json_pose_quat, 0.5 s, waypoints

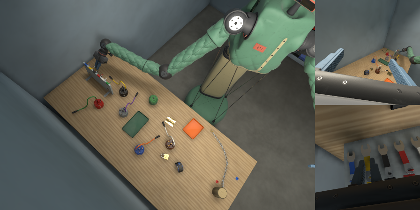R 383 -1108 912, 62 -26 -74, 39 92 1, 13. L 843 262 1396, 28 -96 -7, -96 -27 -6, 110. Camera 1075 -486 2239, -38 -4 -93, -30 95 8
{"right": {"position": [0.383, -1.108, 0.912], "rotation": [0.356, 0.188, 0.913, -0.070], "gripper": 0.013}, "left": {"position": [0.843, 0.262, 1.396], "rotation": [0.392, 0.571, -0.459, 0.557], "gripper": 0.110}}

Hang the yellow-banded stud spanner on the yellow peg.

{"right": {"position": [0.401, -1.116, 0.909], "rotation": [0.357, 0.188, 0.912, -0.071], "gripper": 0.000}, "left": {"position": [0.842, 0.262, 1.396], "rotation": [0.392, 0.570, -0.458, 0.558]}}
